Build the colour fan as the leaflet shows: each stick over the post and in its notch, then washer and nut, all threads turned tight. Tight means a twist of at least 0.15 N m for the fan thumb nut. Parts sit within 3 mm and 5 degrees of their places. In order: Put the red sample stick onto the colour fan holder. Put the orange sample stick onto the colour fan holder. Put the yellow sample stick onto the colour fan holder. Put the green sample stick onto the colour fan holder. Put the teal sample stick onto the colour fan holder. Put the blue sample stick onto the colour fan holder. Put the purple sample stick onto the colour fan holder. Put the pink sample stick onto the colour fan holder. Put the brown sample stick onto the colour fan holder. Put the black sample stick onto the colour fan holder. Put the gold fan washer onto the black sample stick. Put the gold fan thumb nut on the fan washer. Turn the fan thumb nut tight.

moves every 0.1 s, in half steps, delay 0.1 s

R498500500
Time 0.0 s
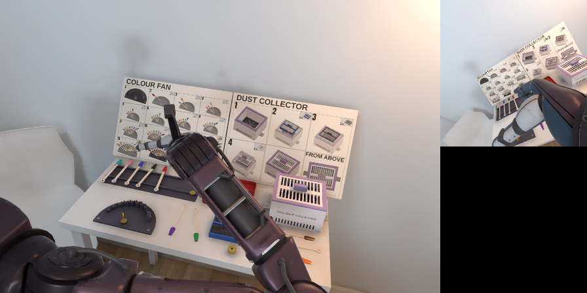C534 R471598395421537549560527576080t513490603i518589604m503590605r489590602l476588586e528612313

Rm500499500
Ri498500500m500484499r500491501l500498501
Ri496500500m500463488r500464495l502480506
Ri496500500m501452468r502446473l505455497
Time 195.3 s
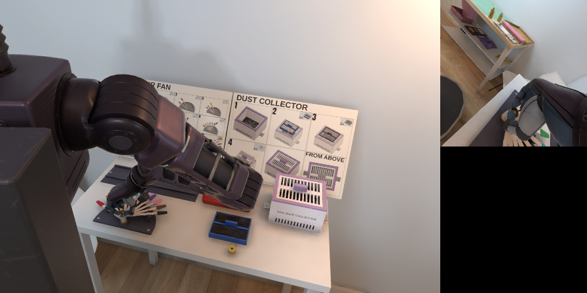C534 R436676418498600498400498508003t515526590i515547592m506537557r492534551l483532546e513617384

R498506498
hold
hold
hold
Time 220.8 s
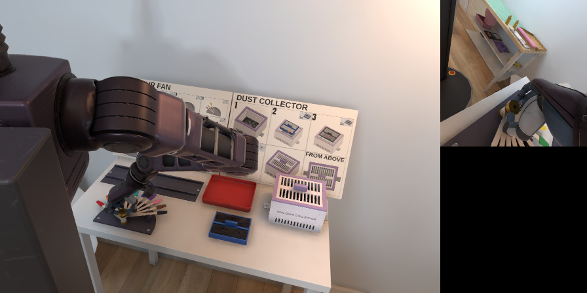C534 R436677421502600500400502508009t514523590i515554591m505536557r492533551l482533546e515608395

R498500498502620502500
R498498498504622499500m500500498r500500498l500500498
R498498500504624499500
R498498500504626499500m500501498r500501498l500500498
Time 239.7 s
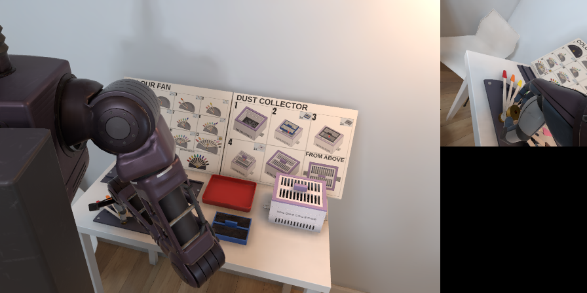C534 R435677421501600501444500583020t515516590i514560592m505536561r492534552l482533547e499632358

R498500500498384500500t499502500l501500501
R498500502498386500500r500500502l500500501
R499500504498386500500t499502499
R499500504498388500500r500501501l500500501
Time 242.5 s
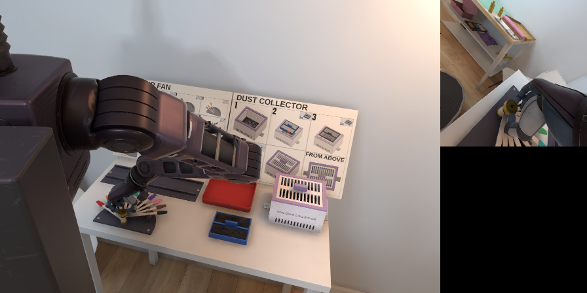C534 R436677422501600499404501527007t511524591i515551591m506537557r492533551l483533546e515612390

R491500494502622502500m500500498r500500498
R491498494504624501500t504508496i501494497m500500498r500500498l500501498
R491498494504626499500
R489500494502626500500
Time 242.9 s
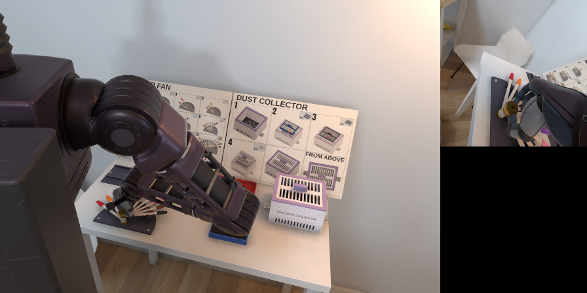C534 R437677421500600500454500589007t508524591i515550591m506537554r492533549l482534544e506627367

R485498497502624500500m500501499r500501499l500501499e349572390
R485498497502614500500e322556392
R485498499502596498500e312534402
R485500499500562498500e362514436
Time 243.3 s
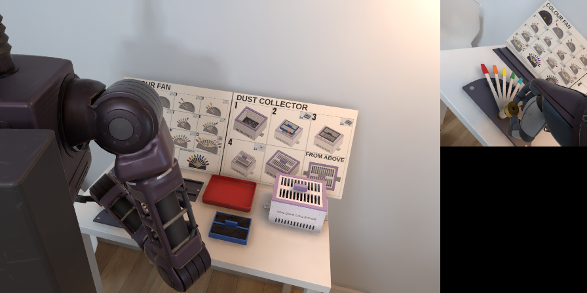C534 R438677420499600500527500596007t506525590i515551591m506538553r492534548l482535543e477638347

R486500501500528498500r499501499
R487500505
hold
hold
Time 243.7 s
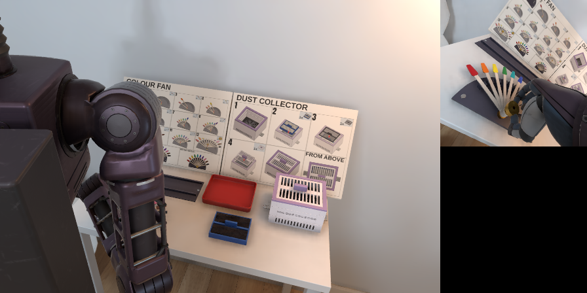C534 R438677420500600500538500592007t507525590i515552591m506538553r491535547l482535543e469639343

R482500504500498498500t505504498i501496498e486500501
R480500504498494498500t500501500i500499500e483498495
R482500504498478498500t500498500i500502500e494498493
R485500505498460498500t500495501i500503499
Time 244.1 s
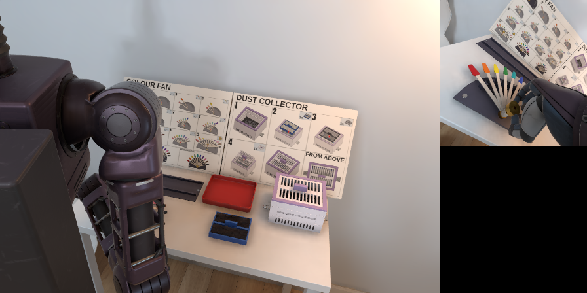C534 R437677420500600500534500594009t504525590i514555592m506538553r491535547l482535543e467638342

R491500504500432498500t503493501i499505499m500500502r500500501l500500501
R495500505500408500500t507493501i499505500m500499505r500500503
R499500504498394500500t509495500m500499506r500499503l500499504
R498500502498392500500t510497499m500499506r500499506l500499503e641464587
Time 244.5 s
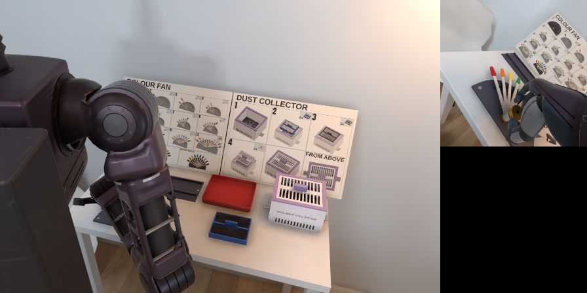C534 R435677421501600500489500599018t508517591i514559591m506537556r491535549l482535544e479638345

R498500500498402500500t506500499m500500504
R498500500498420500500t502502499m500500503l501499503
R498500500498450500500t499502500r500500502
Rt498502500
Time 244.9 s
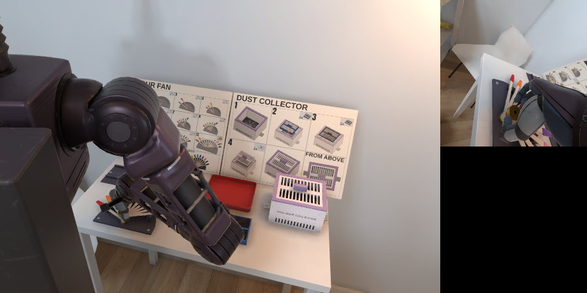C534 R435677421501600500433500574019t516516591i514560592m506536562r491534554l482533548e504629364

Rt497502500l500500502
Rt497502499l500500501
Rt497502499
Rt497503499
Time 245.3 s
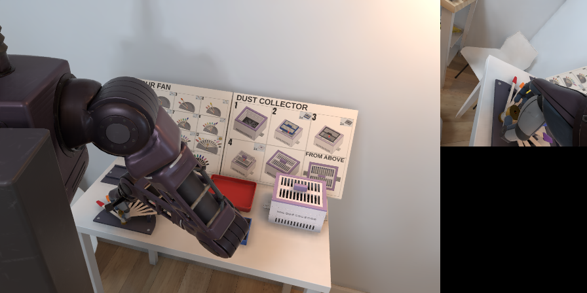C534 R435677421501600500431500573018t515517591i514560592m506536562r491534555l482533550e505629364

Rt497502499i500499500
Rt498501500i500495500
Rt499500500i501495500
R499500504500502500500i500495500
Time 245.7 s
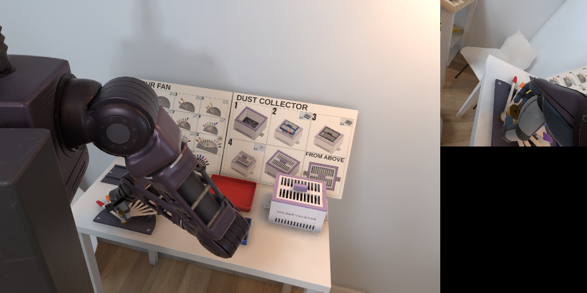C534 R435677420500600500431500573016t515517591i514556592m506536562r491534555l482533550e505629364

R499500504500506500500i501495500
R498502502500512500500i501495500
R498502502500522498500i501495500
R498502500500536498500i501495500
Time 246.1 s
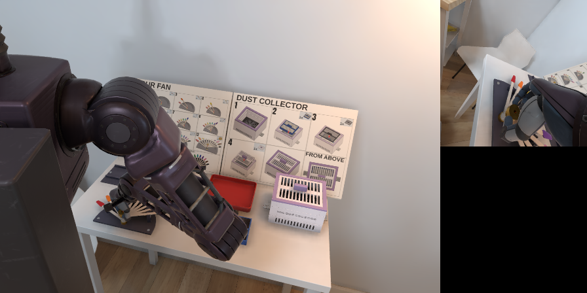C534 R435677421500600500437500578014t515517591i515551592m506536562r491534555l482533550e503630362

R498500500500550498500i500495500
R498500500500560500500t500504499i500498499
R498500500502564500500t501509498i501494496m500500498r500500498l500500498
R500500498502562498500t501513496i502491494m500500497l501500498
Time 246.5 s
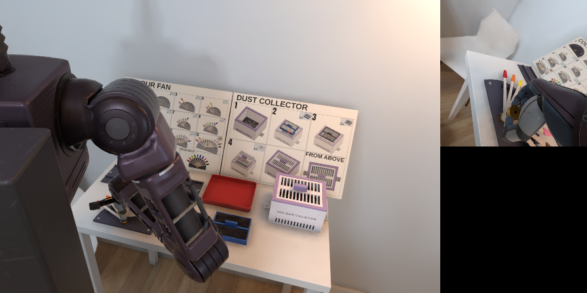C534 R435677421500600500470500595011t514519591i515549592m506536562r491534555l482533550e491635351

R498500498502554498500t501512495i502490493r500500497
R498500500500538498500t501512495i502487493m500500497l501501498
Rm500500497r500500498
Rr500500498l500500498
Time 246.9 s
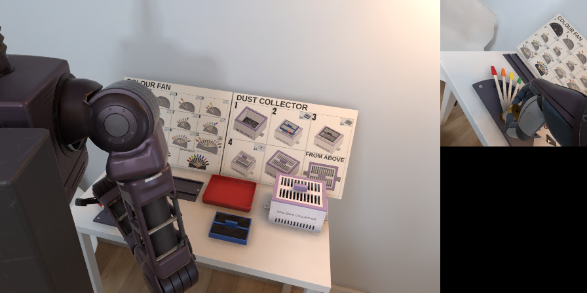C534 R436677420500600500496500600008t514522591i516549592m506537558r491534552l483533547e481637346

Rm500500497r500500498l500500498
R498502502500500500500
Rm500500498r500500498l500500498
hold
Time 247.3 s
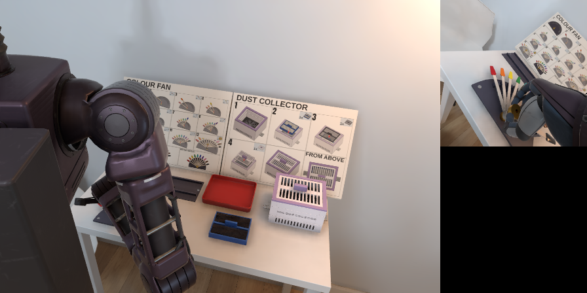C534 R436677420501600500497500600007t515523591i516549592m506537555r492534550l482533545e480638345

Rt501507497i501490495m500500499l500500499
R504502499500498500500t500502499i500497499m500501500r500500501l500500501
R510502498500492500500t500499500i500501500m500500501
R510504498498478500500t499496500i501503499
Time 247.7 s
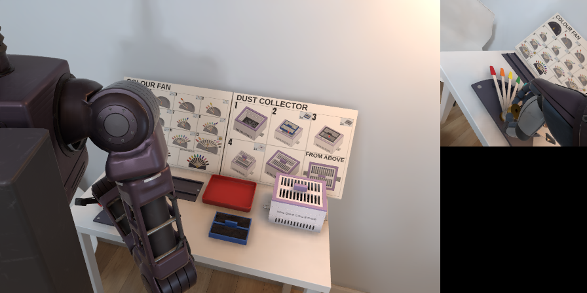C534 R436677420500600500496500600009t515522592i515551593m506537554r492534549l482533545e480637345

R506504501498456500500t498494500i500505499
R502502502500422500500t497492500i498509499m500500504r500500502l500500501e607470566
R498500502500396500500t498495499i498509499m500500505l500500503
R498502500498380500500t500501499i499505500m500500505
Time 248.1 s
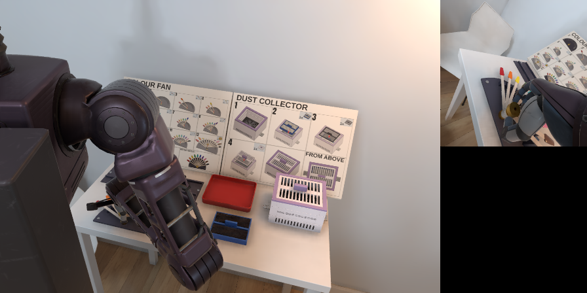C534 R437677420501600501460500592019t513515592i515558592m506536557r492533551l482533546e492635351

R496502501498376500500t501504499i499500500m500500504r500500502l501500503
R498500500498378502500i500498500l501499502
R500498500496378503500r500500502l500500501e537430629
R502498502496378501500t500501500r500500502l500500501
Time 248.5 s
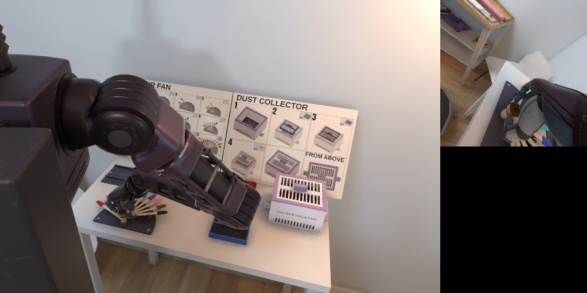C534 R436677420501600500403501524017t514518591i514560591m506536562r492533554l482533549e513619382

R498498500498376500500t500501500
R496498499498376502500
R495498497496380503500
R495496497496390503500e437474582
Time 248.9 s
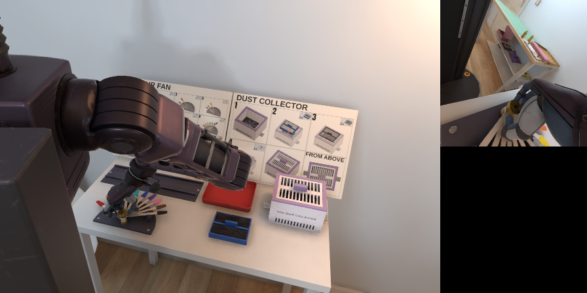C534 R436677420501600500416501446016t514519591i514560591m506536562r492533555l482533550e505614399

R498496498498410500500e447462580
R500498500500446500500
hold
hold
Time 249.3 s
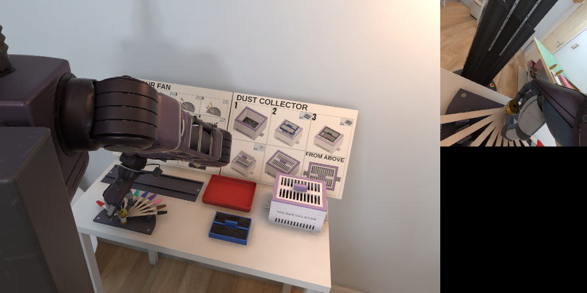C534 R436677420500600500445500416016t514519591i514560591m506536562r492533555l482533550e499609409

hold
Rt500501500i500499500
R496498499500502498500t500504500i500495500e499492506
R495498497500504498500e502488508
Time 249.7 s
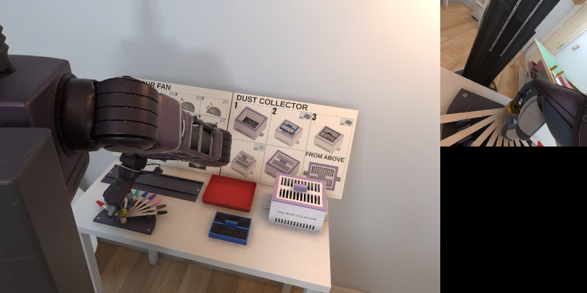C534 R436677420500600500445500417015t514520591i514558591m506536562r492533555l482533550e498609410

R497498496500510498500t500504500i500495500e509490502
R500498498500520500500t500498500
R500500498500540500500t500502499i500498499
R500500498500560500500t501505497i501495497m500500498r500501498l500500498
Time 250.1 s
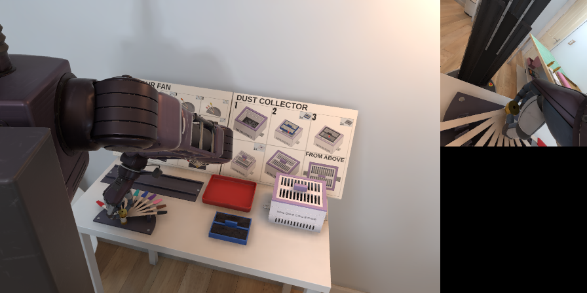C534 R436677420501600500434500425013t513520591i514555592m506536562r492533555l482533550e501608409

R500500500502582500500t501509496i501493496m500500497r500500497
R502500498502596500500t502508497l501500498
R502498498502604500500t502509497i501492497m500500497r500500498l501501498
R499498496500606500500m500500497r500500498
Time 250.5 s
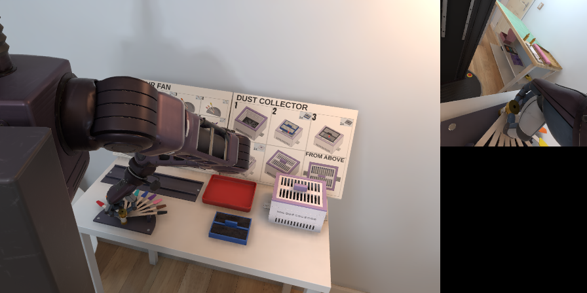C534 R436677421502600500403502475010t513523590i515554590m506536559r492534552l482533547e511608400

R499498496500608502500i501492498r500500498l500500498
R499498494502606502500m500500497r500500498l500500498
R499498494502608502500
R497498495502608500500m500500498r500500498l500500498
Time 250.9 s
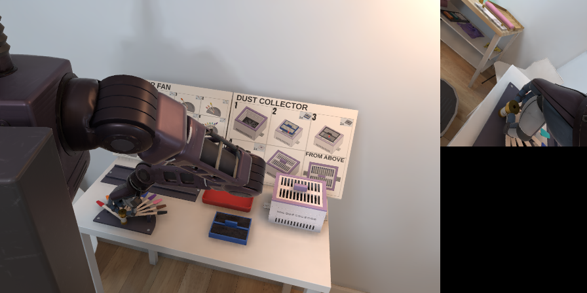C534 R437677421501600499411501545009t512523590i515554591m506537555r492534550l482534545e515615384

R497498495502608500500
R495500497502608500500t504508497m500501498r500501498l500501498
R495500497504608499500
R495498497504606497500
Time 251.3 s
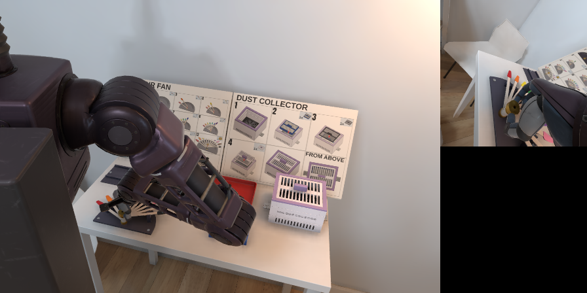C534 R437677420500600499462501592010t513523591i515554592m506537553r492534548l482534543e504629364

R495498497502596498500e373556408
R498500498502582498500r499501499e367542411
R499500496500552498500
hold
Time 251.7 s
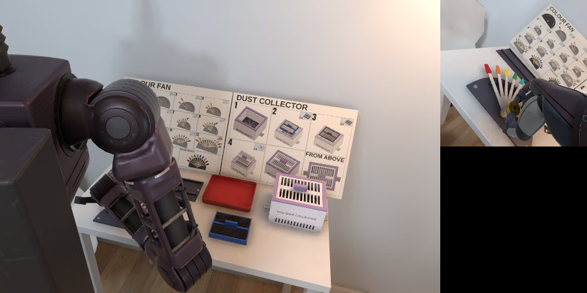C534 R437677420499600500515500599010t514523590i514554592m506538553r491535547l482535543e483637349

hold
hold
Rt501504498i501494497r500501500
R496500501t500502499i500497499e490500492
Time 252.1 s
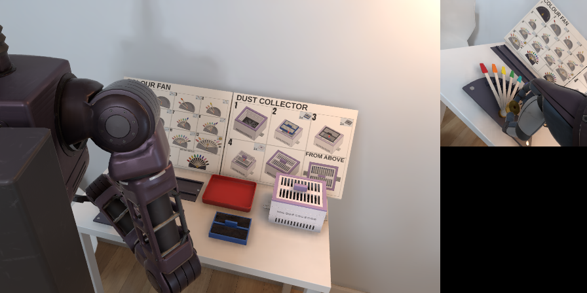C534 R437677420500600500517500599010t515523591i514554592m506538553r491535547l482535543e482638348

R496500501502498498500t499500500i500499500r500499500e487500488
R496500501502488498500t500498500i500502500r500499500e493500485
R498502500500472498500t500495501i500504500e507498484
R498502502500444500500t500495500e546490503
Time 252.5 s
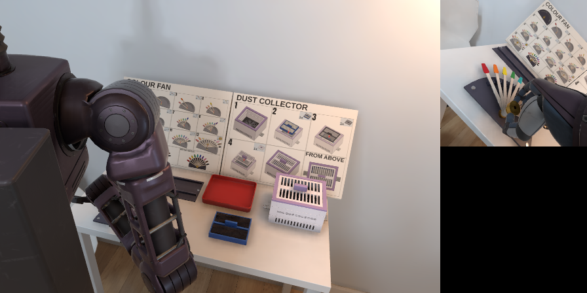C534 R437677420501600500508500600013t514521591i514557592m506538553r491535547l482535543e480638346

R498500502500410500500t500497500
R496500503500386500500t500500499i499502499m500500502r500500501l500500501
R498500502498376500500m500500505r500499503l500499503
R498500502498374500500r500501504
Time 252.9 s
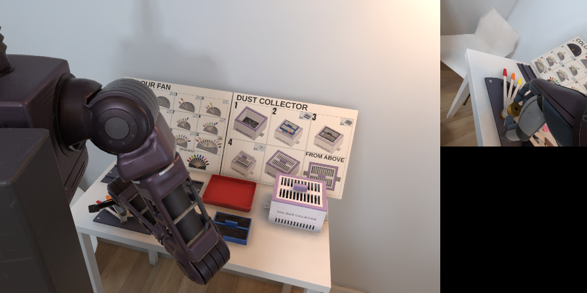C534 R436677420501600501443500582017t514519591i514560592m506537555r491534548l482534544e502631359

R498500502496376501500m500500505r500499505l501499505
R500500502496376501500m500500504l500500503
R500500502496376501500m500499504r500499503e518436625
R500498502498378500500l500500501
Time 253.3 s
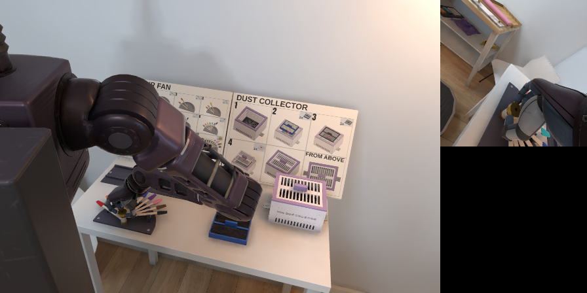C534 R436677420502600501401502513017t514519590i514560591m506537561r492534553l482534548e513617385

R498498500496376501500r500500502l501499502
R496498499496374501500
R495498497496374501500e431480590
R495498497498382500500e430464594
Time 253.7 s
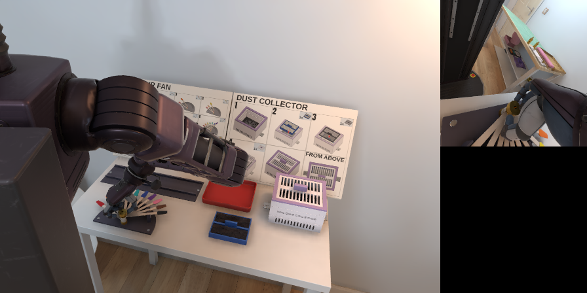C534 R436677420500600501423501436017t514519590i514560591m506536562r492534555l482533550e503613402

R498498498498394498500e430448594
R500498500498424498500e445454571
R502498500500460498500
hold
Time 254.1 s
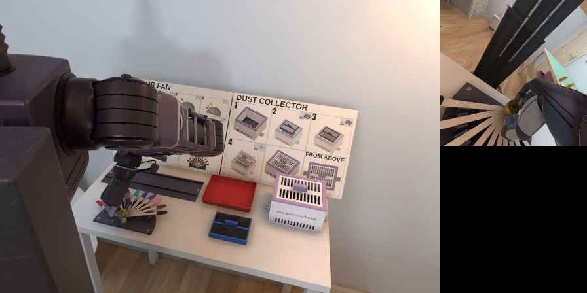C534 R435677420500600500465500406017t514519590i514560591m506536562r492534555l482533550e494606414

R502498498500498498500
hold
hold
R496500499500502500500t500505500i500495500
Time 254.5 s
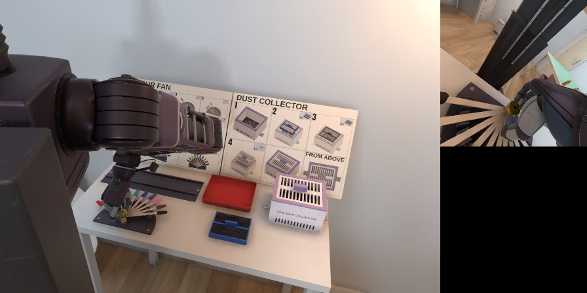C534 R436677420501600500467500406017t514519590i514560591m506536562r492534555l482533550e493605416

R498500498500506500500e503492504
R500500498500512500500e507488505
R500500498500520500500t500498500i501495500
R498500498500538500500i501495500
